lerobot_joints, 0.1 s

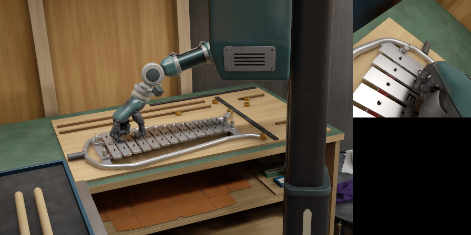R joints -9 60 -15 102 67 -41 -18, 419 -310 36, -6 2 -100, 86 50 -4, 18, tips 17 24 107, 17 70 108, 6 43 71, -10 41 62, -22 40 56. Torso joints 830. Base. Camera -10 1125 692, 18 -91 -37, -98 -17 -5
{"j1.pos": -9.1, "j2.pos": 59.8, "j3.pos": -15.3, "j4.pos": 101.6, "j5.pos": 67.3, "j6.pos": -41.1, "j7.pos": -18.1, "grip.pos": 19, "thumb_x.pos": 16.6, "thumb_y.pos": 23.7, "thumb_z.pos": 106.7, "index_x.pos": 16.8, "index_y.pos": 69.9, "index_z.pos": 108.1, "middle_x.pos": 6.5, "middle_y.pos": 43.4, "middle_z.pos": 71.3, "ring_x.pos": -9.9, "ring_y.pos": 40.6, "ring_z.pos": 62.4, "little_x.pos": -21.8, "little_y.pos": 39.6, "little_z.pos": 56.0, "t1.pos": 829.6, "forward.pos": 0.0, "left.pos": 0.0, "turn_left.pos": 0.0}

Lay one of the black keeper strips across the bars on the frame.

{"j1.pos": -9.1, "j2.pos": 59.8, "j3.pos": -15.3, "j4.pos": 101.6, "j5.pos": 67.3, "j6.pos": -41.1, "j7.pos": -18.1, "grip.pos": 19, "thumb_x.pos": 16.5, "thumb_y.pos": 23.6, "thumb_z.pos": 106.7, "index_x.pos": 16.5, "index_y.pos": 70.2, "index_z.pos": 108.2, "middle_x.pos": 6.5, "middle_y.pos": 43.7, "middle_z.pos": 72.9, "ring_x.pos": -9.9, "ring_y.pos": 40.7, "ring_z.pos": 64.6, "little_x.pos": -21.9, "little_y.pos": 39.8, "little_z.pos": 57.7, "t1.pos": 829.6, "forward.pos": 0.0, "left.pos": 0.0, "turn_left.pos": 0.0}
